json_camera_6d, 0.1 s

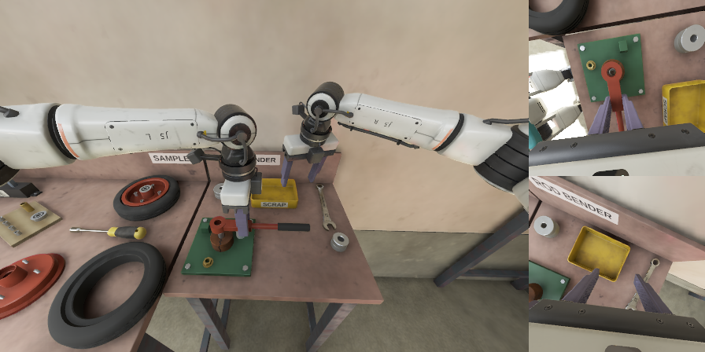R 106 11 557, -7 62 78, 97 -15 20, 82. L -51 126 446, 0 80 60, 4 -60 80, 25. Base. Camera 454, 0 -80 -60
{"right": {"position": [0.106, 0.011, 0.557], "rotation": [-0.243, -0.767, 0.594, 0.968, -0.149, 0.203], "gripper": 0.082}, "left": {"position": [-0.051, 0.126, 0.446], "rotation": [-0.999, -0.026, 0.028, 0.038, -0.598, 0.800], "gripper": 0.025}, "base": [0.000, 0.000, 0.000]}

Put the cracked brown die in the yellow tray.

{"right": {"position": [0.105, 0.012, 0.557], "rotation": [-0.243, -0.767, 0.594, 0.968, -0.149, 0.203], "gripper": 0.082}, "left": {"position": [-0.071, 0.104, 0.419], "rotation": [-0.997, -0.052, 0.063, 0.081, -0.597, 0.798], "gripper": 0.000}, "base": [0.000, 0.000, 0.000]}
